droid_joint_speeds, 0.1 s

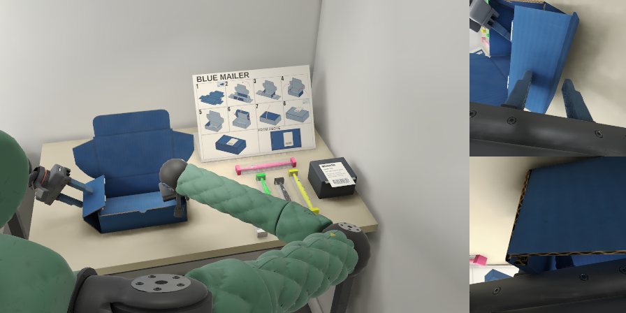R joints 57 41 -75 101 37 -71 45, 855 -168 873, 52 0 -85, -26 95 -16, 18. L joints 59 49 -77 101 99 -39 49, 788 113 923, 19 -75 -63, -16 61 -77, 45. Torso joints 772. Base. Camera -293 -334 1880, 81 1 -59, 2 -100 2

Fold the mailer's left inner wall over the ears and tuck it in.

[0.00, 0.00, 0.00, 0.00, 0.00, 0.00, 0.00, 0.88, 0.36, -0.22, -0.25, 0.00, -0.53, -0.43, 0.71, 0.59, 0.000, 0.000, 0.000, 0.00]
